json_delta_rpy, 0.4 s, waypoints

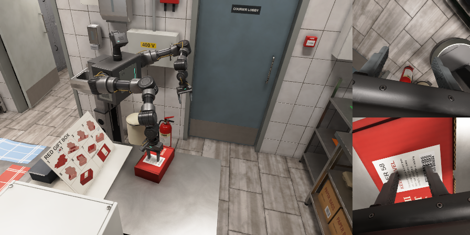R 576 -431 968, 3 0 -100, -100 -2 -3, 50. L 526 180 1033, 21 -4 -98, -73 -67 -13, 80. Base. Camera 1067 -1271 1930, -32 76 -57, 91 41 4

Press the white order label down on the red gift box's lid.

{"right": {"position": {"x": 0.3, "y": 0.1, "z": 0.8}, "rotation": {"roll": -0.2, "pitch": 0.0, "yaw": 0.3}}, "left": {"position": {"x": -0.1, "y": 0.1, "z": -0.2}, "rotation": {"roll": 0.2, "pitch": -0.3, "yaw": -0.4}}}
